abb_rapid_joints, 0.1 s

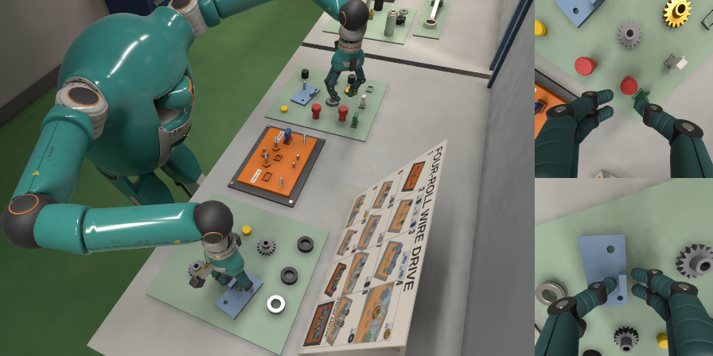R joints 87 85 -66 95 95 -84 -136, 511 -385 26, 1 1 -100, -97 23 -1, 17, tips 0 -18 145, 12 17 147, -12 17 147. L joints 114 65 -83 82 -76 90 78, 570 234 107, -1 0 -100, 81 58 -1, 25, tips 0 22 146, 12 -21 147, -12 -20 147. Torso joints 422. Base. Camera 768 -661 786, -31 57 -76, 91 41 -6
T_ROB_R: MoveAbsJ [86.7,85.4,-65.8,95.2,95.3,-83.7,-136.2], vmax, fine, tool0;
T_ROB_R: g_MoveTo 17.4;
T_ROB_R: Set_thumb [0.0,-17.7,145.1];
T_ROB_R: Set_index [11.5,16.9,146.5];
T_ROB_R: Set_middle [-11.5,16.9,146.5];
T_ROB_L: MoveAbsJ [114.3,64.7,-82.8,82.2,-76.1,90.1,77.6], vmax, fine, tool0;
T_ROB_L: g_MoveTo 25.0;
T_ROB_L: Set_thumb [0.0,21.6,145.9];
T_ROB_L: Set_index [11.5,-20.7,147.0];
T_ROB_L: Set_middle [-11.5,-20.2,146.5];
Set_torso [422.0];
Set_base [0.0,0.0,0.0];

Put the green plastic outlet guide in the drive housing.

T_ROB_R: g_MoveTo 18.0;
T_ROB_R: Set_thumb [0.0,-18.0,145.2];
T_ROB_R: Set_index [11.5,17.2,146.7];
T_ROB_R: Set_middle [-11.5,17.2,146.7];
T_ROB_L: MoveAbsJ [112.2,64.8,-83.3,81.5,-77.5,87.8,77.7], vmax, fine, tool0;
T_ROB_L: Set_thumb [0.0,21.7,145.8];
T_ROB_L: Set_index [11.5,-20.9,146.9];
T_ROB_L: Set_middle [-11.5,-20.3,146.5];
Set_base [0.0,-0.2,0.0];
